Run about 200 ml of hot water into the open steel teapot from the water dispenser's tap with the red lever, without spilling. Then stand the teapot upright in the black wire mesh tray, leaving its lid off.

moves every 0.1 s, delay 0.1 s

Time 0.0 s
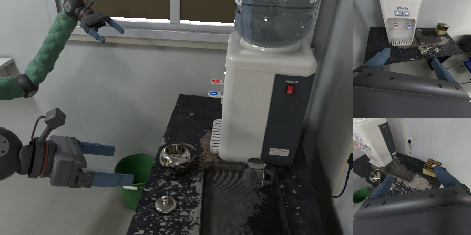C532 R475602370584540536544485412110e338581261 L436603570578545457450505414110e313674603

R498498500 L498499500
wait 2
R499499500e508499499 Le501500498
Re509498499
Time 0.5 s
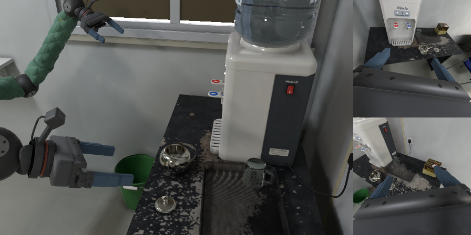C532 R475602370584540536544485412110e338581261 L436603570578545457450505414110e313674603

Re509497499 Le499499498
Re508497499 Le498499498
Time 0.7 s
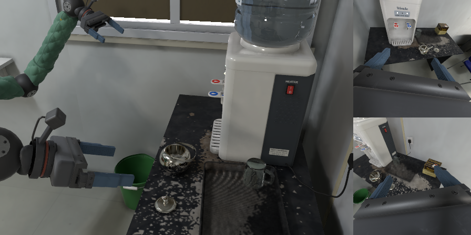C532 R475602370584540536544485412110e339580260 L436602570578545457450505414110e312674603

Re509495499 Le497498498
R498499500e509495498 Le497497498
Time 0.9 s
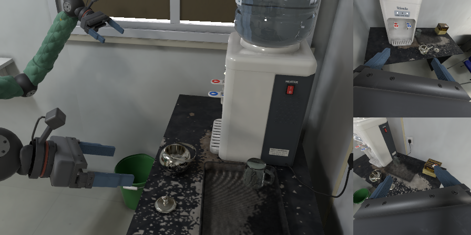C532 R475602370584540536545485412110e339579260 L436602570578544457450505414110e312673603

Re509494498 L499499500e497497498
Re510494498 Le496497497
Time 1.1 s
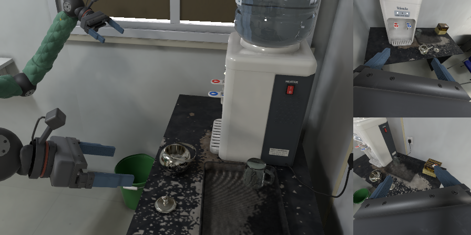C532 R475602370584540536544485412110e340577260 L436602570578544457450505414110e311672602

Re510493498 Le495496497
Re511493498 L498499501e494495497
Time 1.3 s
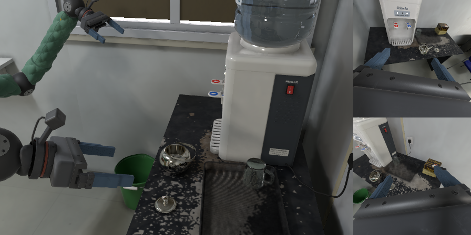C532 R475602370584540536544485412110e340575259 L436602570578545457450505414110e309671602

Re511493498 Le494495497
Re511492497 Le494495496
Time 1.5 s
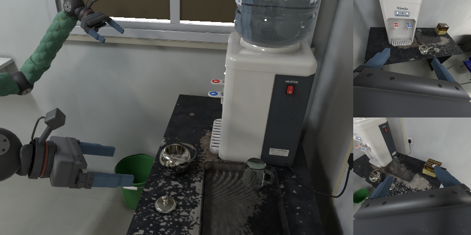C532 R475602370584540536544485412110e341574258 L436603570578544457450505414110e307670602

Re512492497 Le494493496
Re512491497 Le493493496
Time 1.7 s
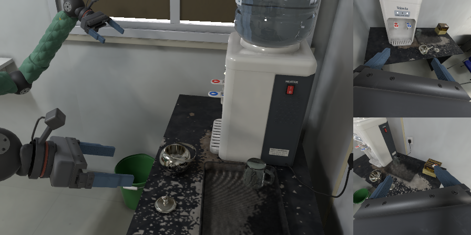C532 R475602370584540536544485412110e341573258 L436602570578544457450505414110e307669601

Re512492498 Le493493496
Re512491498 Le493492496
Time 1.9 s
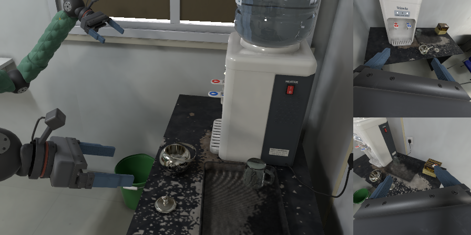C532 R475602370584540536544485412110e342571257 L436603570578544457450505414110e305667601

Re512491498 Le493492496
Re512492498 Le494492495
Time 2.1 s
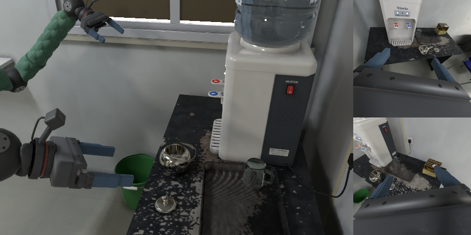C532 R475602370584540536544485412110e343569257 L436603570578545457450505414110e303665600

Re512492498 Le494492495
Re511491498 Le494492495
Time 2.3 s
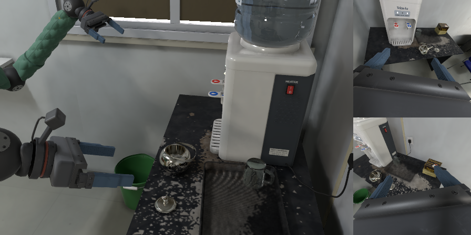C532 R475602370584540536544485412110e344567256 L436603570578544457450505414110e301663599

Re511491499 Le494491495
Re512492499 Le494491495
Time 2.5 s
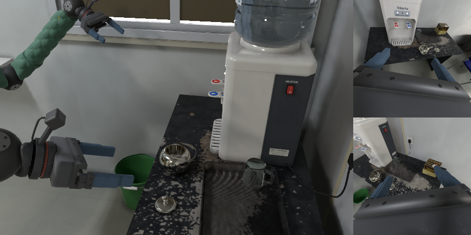C532 R475602370584540536544485412110e345564256 L436603570578545457450505414110e299661598

Re512492499 Le494491495
Re512491499 Le494490495
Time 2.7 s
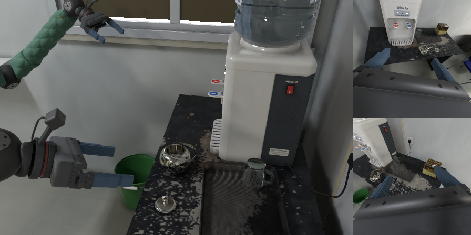C532 R475602370584540536545485412110e346562255 L436603570578544457450505414110e297659597

Re511491499 Le494490495
Re511491499 Le494490495
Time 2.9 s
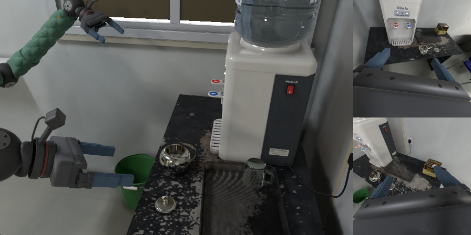C532 R475602370584540536545485412110e347560255 L436603570578545457450505414110e295657596

Re511491499 Le494490494
Re512491500 Le494489494
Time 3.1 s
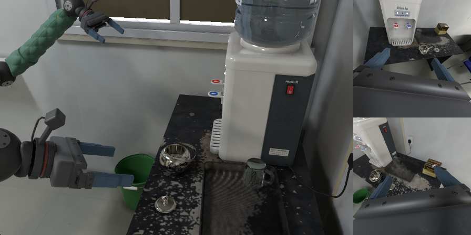C532 R475602370584540536544485412110e348558254 L436603570578544457450505414110e294655596

Re512491500 Le495489494
Re511490500 Le495489494
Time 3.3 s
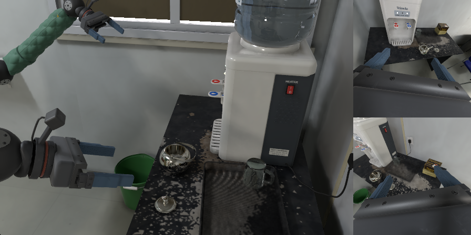C532 R475602370584540536545485412110e350555254 L436603570578545457450505414110e291651594

Re511490500 Le495489494
Re511491500 Le495489494
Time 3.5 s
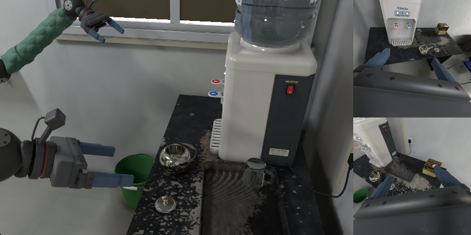C532 R475602370584540536544485412110e350553254 L436603570578545457450505414110e289649593

Re511492500 Le496490495
Re510493501 L498498500e497491495
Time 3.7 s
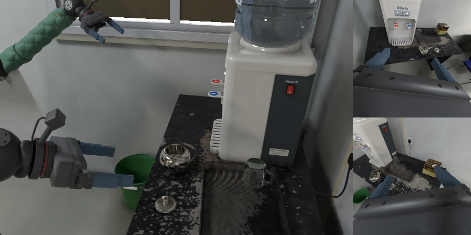C532 R475602370584540536544485412110e351552254 L436603570578545457450505414110e288648592

R498498501e510494501 Le499493496
Re509494501 Le500493496
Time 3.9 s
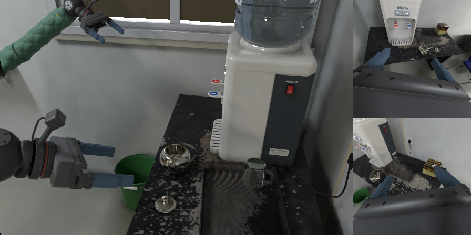C532 R475602370584540536544485412110e352550254 L436603570578544457450505414110e287646591

Re508495501 Le500494497
Re508496501 Le500494497
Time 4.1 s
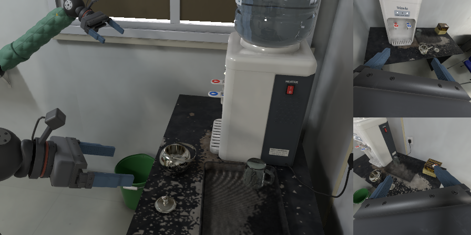C532 R475602370584540536544485412110e353548254 L436603570578545457450505414110e286644590

hold
R498497500e508497501 Le502496498
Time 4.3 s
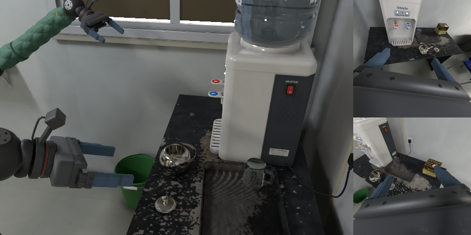C532 R475602370584540536544485412110e353548254 L436603570578545457450505414110e285643590

Re507498501
L499496501
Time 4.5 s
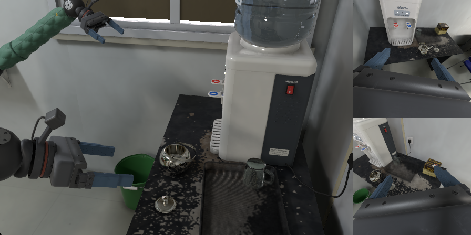C532 R475602370584540536544485412110e353547254 L436602570578545457450505414110e285642590

hold
L498498500
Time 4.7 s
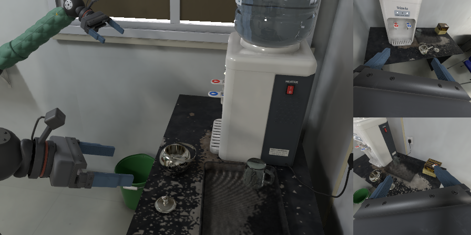C532 R475602370584540536544485412110e353547254 L436602570578545457450505414110e285642590

hold
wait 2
R503501505
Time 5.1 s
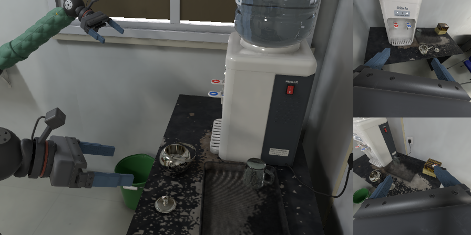C532 R475602370584540536544485412110e353547254 L436603570578545457450505414110e285642590

R508504512500499500500
R514509521500497501500
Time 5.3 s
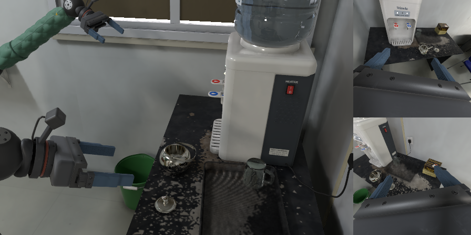C532 R476602371584540536545485412110e358548254 L436602570578545457450505414110e285642590

R520513527500497501500
R524517533500496501500 L499498501
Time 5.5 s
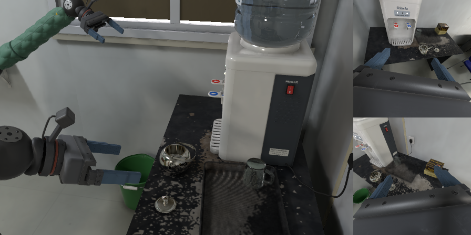C532 R480605376583541538547486413110e367549257 L436602570578545457450505414110e285642590

R527518536501496501500e557515517
R527518538501496502500e557516520
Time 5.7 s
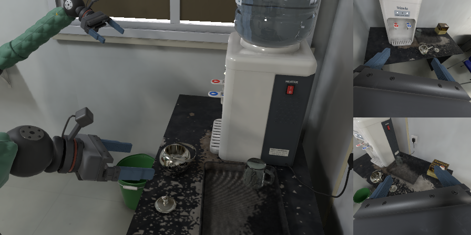C532 R486609384581542541550486414110e378552260 L437603570578545457450505414110e285642590

R527517539500496502500
R526519538500495501500 L497499500
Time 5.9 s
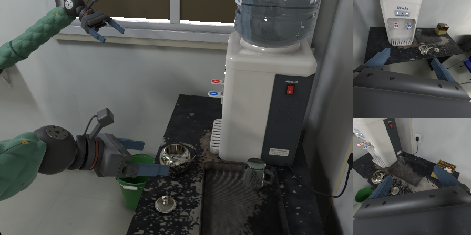C532 R491613390580542543552487415110e384554262 L437602570578545457450505414110e285642590

R527519538500495501500
R526519538500496501500
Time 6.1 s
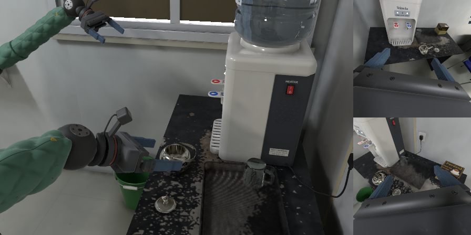C532 R497617398578543545555488417110e395556268 L436602570578545457450505414110e284642590

R525520540501496502500
R522521541501495502500
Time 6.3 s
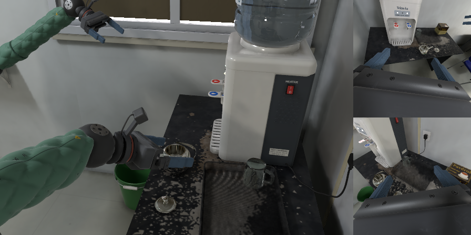C532 R504623409576544549558489420110e409559277 L436603570578545457450505414110e284642590

R520521541500495502500
R517522542500495502500
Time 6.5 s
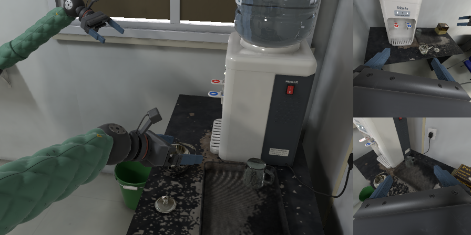C532 R508627415573545551561490421110e414561280 L436603570578545457450505414110e284642590

R513523542501495501500e540514538
R509525544501494501500e538513539
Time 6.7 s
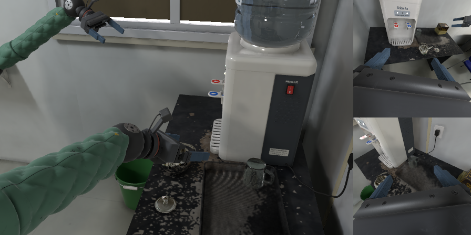C532 R513634427570546555565492424110e425565291 L436603570578545457450505414110e284642590

R506525543500494502500
R501526543500494502500
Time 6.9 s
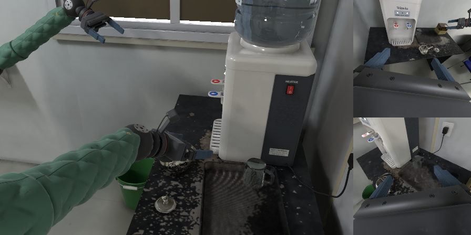C532 R515638434568546557567492426110e429566295 L436603570578545457450505414110e284642590

R496527543501494502500
R491528543501494502500
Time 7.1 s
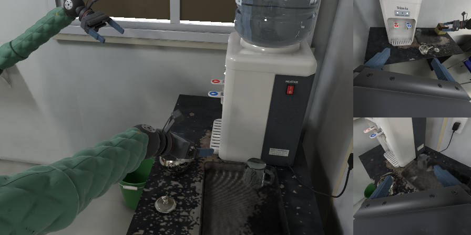C532 R516644444564547560571494429110e435569302 L436603570578545457450505414110e284642590

R488527543500494502500
R486527541500494502500
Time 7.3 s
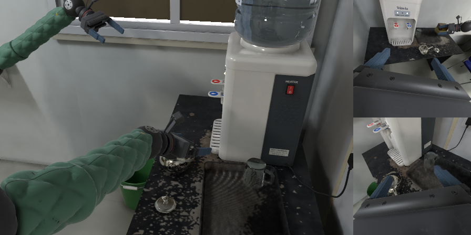C532 R513652455560548564575496434110e442575313 L436603570578545457450505414110e284642590

R485528541501494503500
R486525537501494502500
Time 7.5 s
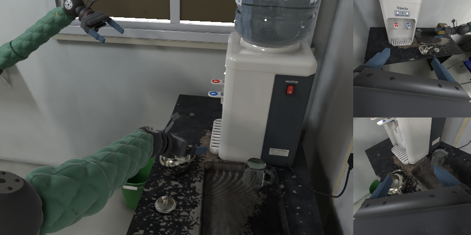C532 R511659464556549567578497437110e445579319 L436603570578545457450505414110e284642590

R487522534500495502500
R491516525500496501500
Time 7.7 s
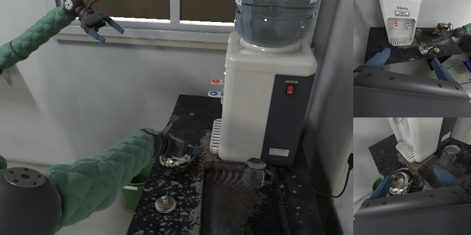C532 R508665472552549569580499441110e448583325 L436603570578545457450505414110e284642590

R493509517
R496504507500499500500
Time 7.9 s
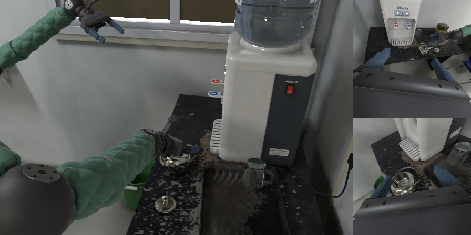C532 R506668477550550571582499443110e449585328 L436603570578545457450505414110e284642590

hold
hold
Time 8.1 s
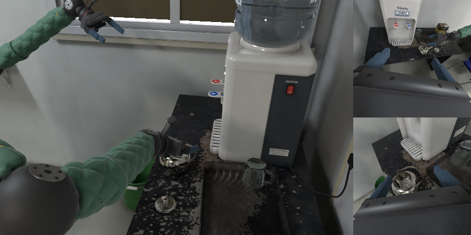C532 R506669478550550571582500443110e449586329 L436603570578545457450505414110e284642590

hold
hold
hold
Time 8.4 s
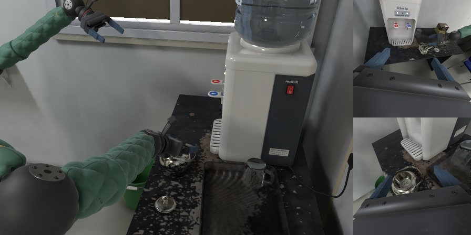C532 R506669478550550571582500443110e449585329 L436602570578545457450505414110e284642590

R498497500
R498496500
hold
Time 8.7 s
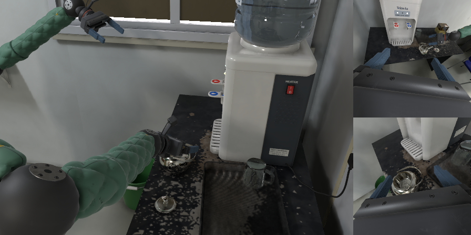C532 R506669478550550571582500443110e449585329 L436603570578545457450505414110e284642590

hold
R498498500
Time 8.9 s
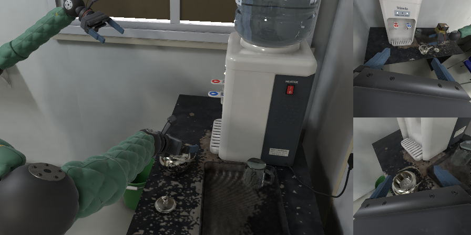C532 R506668478550550571582499443110e449585329 L436602570578545457450505414110e284642590

hold
R499500501499499500460
R502502503498497500460
